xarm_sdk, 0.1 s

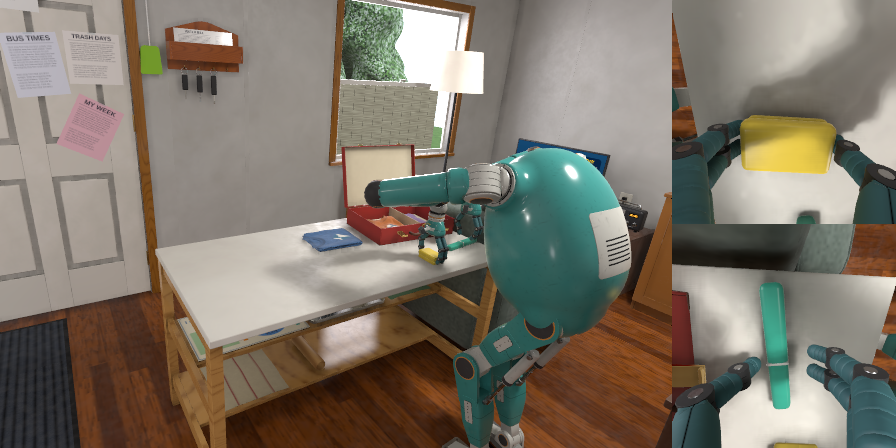R 393 -146 59, -1 1 -100, -99 -10 1, 50, tips 0 -34 145, 12 33 147, -12 33 146. L 355 93 23, 0 0 -100, 100 -2 0, 88, tips 0 56 146, 12 -49 147, -12 -49 147. Base. Camera -691 1252 684, 78 -53 -34, -54 -84 6
right.set_servo_cartesian([393.4, -146.5, 58.6, 179.5, 0.4, -84.0])
right.set_gripper_position(335)
right.move_thumb(0.0, -33.9, 145.3)
right.move_index(11.5, 33.2, 146.7)
right.move_middle(-11.5, 32.5, 146.4)
left.set_servo_cartesian([354.8, 92.9, 23.3, -180.0, 0.0, 88.6])
left.set_gripper_position(592)
left.move_thumb(0.0, 56.2, 145.7)
left.move_index(11.5, -48.6, 146.5)
left.move_middle(-11.5, -48.8, 146.7)
base.move(0.0, 0.0, 0.0)

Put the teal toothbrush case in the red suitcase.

right.set_servo_cartesian([399.5, -147.0, 54.6, 179.6, 0.4, -84.0])
right.set_gripper_position(334)
right.move_thumb(0.0, -34.0, 145.3)
right.move_index(11.5, 33.3, 146.6)
right.move_middle(-11.5, 32.7, 146.3)
left.set_servo_cartesian([354.8, 92.9, 23.4, -180.1, 0.0, 88.6])
left.set_gripper_position(494)
left.move_thumb(0.0, 39.1, 145.9)
left.move_index(11.5, -33.9, 145.6)
left.move_middle(-11.5, -33.5, 146.5)
base.move(0.1, 0.1, 0.0)
